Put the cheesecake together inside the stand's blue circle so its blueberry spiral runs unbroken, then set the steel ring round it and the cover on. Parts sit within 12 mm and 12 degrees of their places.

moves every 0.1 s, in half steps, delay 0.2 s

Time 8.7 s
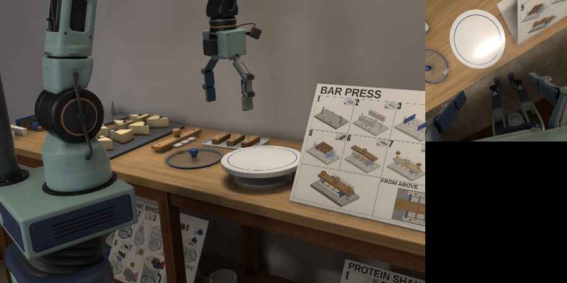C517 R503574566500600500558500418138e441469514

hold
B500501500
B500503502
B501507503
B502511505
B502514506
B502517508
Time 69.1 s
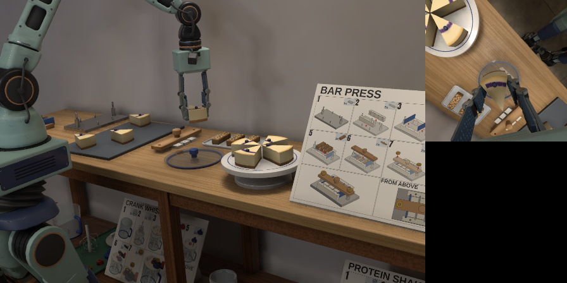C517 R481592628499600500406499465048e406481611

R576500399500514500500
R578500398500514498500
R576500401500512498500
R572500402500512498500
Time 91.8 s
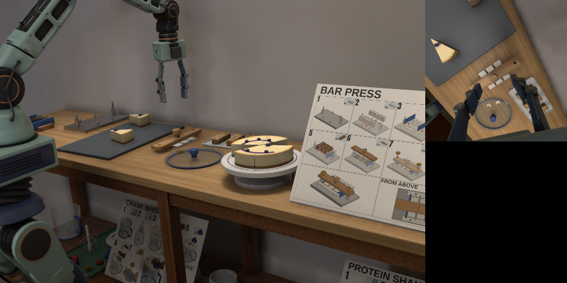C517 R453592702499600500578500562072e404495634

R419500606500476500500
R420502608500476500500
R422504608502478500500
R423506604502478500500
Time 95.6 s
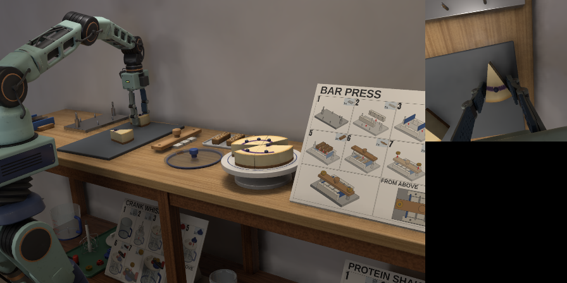C517 R417624750500600500551500586049e393530669

hold
hold
R500484500
R500464500
R500434500
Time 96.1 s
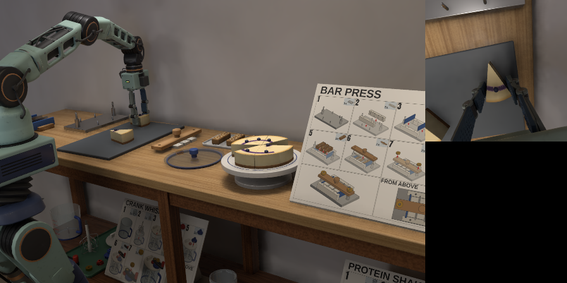C517 R417624750500600500551500586048e393530669

R502412498
R507404486500506500500
R515406468500514500500
R530422440500526500500
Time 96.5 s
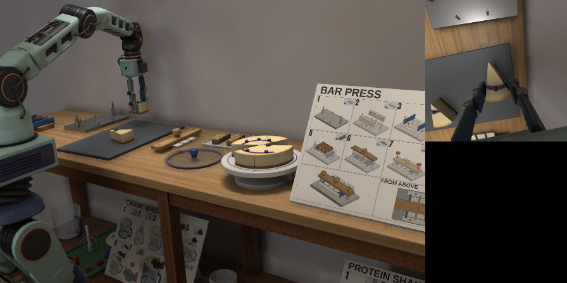C517 R418606749500600500552500585048e392521665

R543440417498538500500
R549464401498546502500
R555480391500550502500
R556494387500550500500
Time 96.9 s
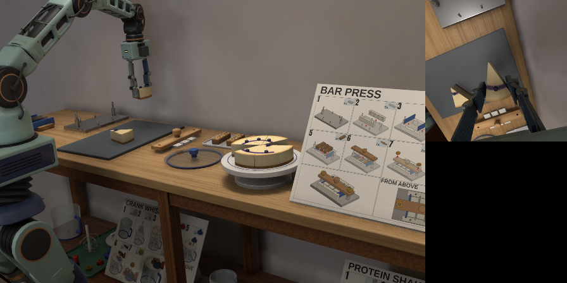C517 R426593732500600500572500569049e395503652

R556498385498552500500
R556500385498552500500
R558498386498552500500
R558498386498550500500
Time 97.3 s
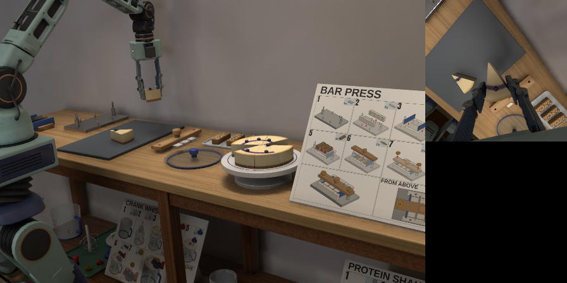C517 R439592708500600501593500536049e396491637

R558500386498552500500
R556500387498552500500
R556498387498550500500
R556498385498552500500
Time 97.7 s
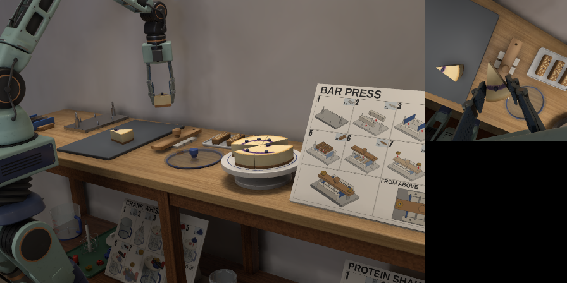C517 R450592686500600501600500503048e396486628

R558498386500552500500
R557500389500550500500
R558500384498552500500
R556500387498552500500
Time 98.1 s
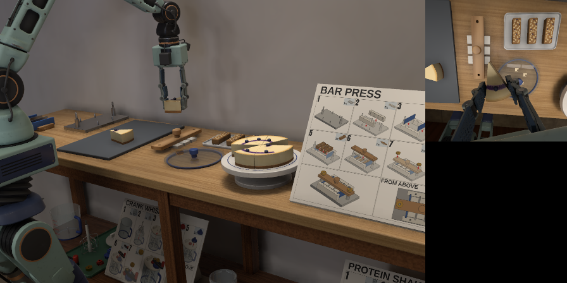C517 R463592662500600501593500465048e397482619

R558500386498552500500
R556500387498550498500
R556498387500552498500
R556498387500552498500
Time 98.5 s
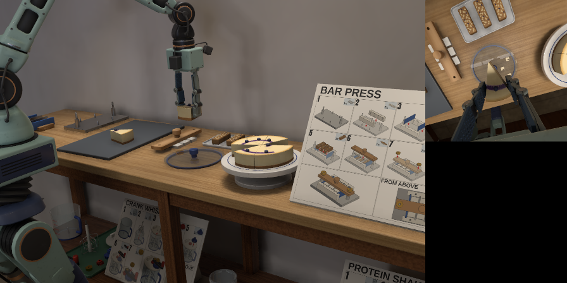C517 R477592634500600500570500428049e402483612

R557500389500550500500
R557504389498550500500
R552508396498548500500
R548514405498544498500
